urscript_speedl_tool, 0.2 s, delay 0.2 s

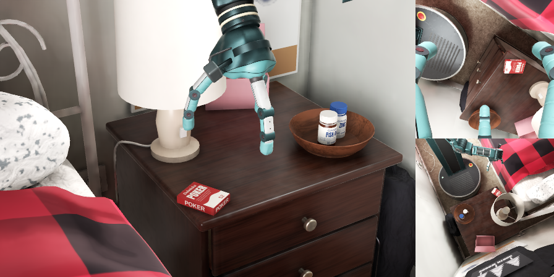R 41 453 893, -5 100 1, -49 -3 87, 140, tips 0 -78 153, 68 39 153, -68 39 153. Camera 1248, -1 47 88, 100 2 0

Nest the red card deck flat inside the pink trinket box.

speedl(in_tool([-0.011, 0.075, 0.002, -0.50, 0.36, -1.07]), a=5)
rq_move(59)
set_thumb([0.000, 0.007, -0.010])
set_index([-0.006, -0.005, -0.015])
set_middle([0.006, -0.005, -0.015])
